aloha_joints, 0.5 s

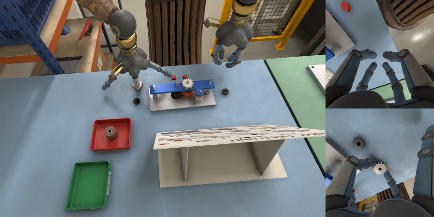R joints 83 51 -132 102 39 -68 -135, 434 -323 18, 0 0 -100, -100 0 0, 46, tips 0 -32 179, 142 0 161, 0 34 179, -146 0 158. L joints 5 -7 -27 105 -3 -98 29, 451 68 78, 0 0 -100, -99 -14 0, 32, tips 0 26 179, 26 0 179, 0 -26 178, -26 0 179. Torso joints 662. Base. Camera 961 -308 630, -52 9 -85, 22 97 -3
[0.092, -0.125, -0.471, 1.830, -0.057, -1.716, 0.506, 0.16, 0.000, 0.026, 0.179, 0.026, 0.000, 0.179, 0.000, -0.026, 0.178, -0.026, 0.000, 0.179, 1.450, 0.891, -2.299, 1.780, 0.672, -1.182, -2.350, 0.23, 0.000, -0.032, 0.179, 0.142, 0.000, 0.161, 0.000, 0.034, 0.179, -0.146, 0.000, 0.158, 0.662, 0.000, 0.000, 0.000]

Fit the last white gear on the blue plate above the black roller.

[0.092, -0.125, -0.471, 1.831, -0.057, -1.716, 0.506, 0.16, 0.000, 0.025, 0.179, 0.026, 0.000, 0.179, 0.000, -0.026, 0.179, -0.026, 0.000, 0.179, 1.458, 0.897, -2.291, 1.807, 0.675, -1.203, -2.349, 0.14, 0.000, -0.020, 0.174, 0.138, 0.000, 0.164, 0.000, 0.016, 0.172, -0.139, 0.000, 0.164, 0.662, 0.000, 0.000, 0.000]
